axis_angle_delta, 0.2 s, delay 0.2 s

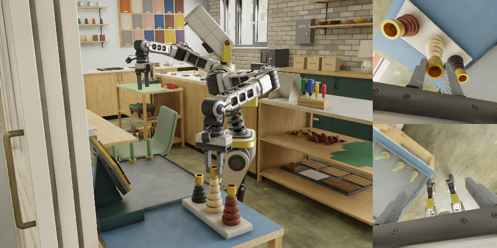R 465 -24 1183, 0 0 -100, 0 -100 0, 110. L 14 663 993, 0 0 -100, 92 -38 0, 30. Base. Camera -127 1788 1417, 19 -95 -23, -98 -19 -3

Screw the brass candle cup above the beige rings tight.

right position: 0.0 0.0 0.0
left position: 0.0 0.0 -0.1; rotation: 0.01 0.02 -1.00 0.3; gripper: 4.5
base: 0.0 0.0 0.0
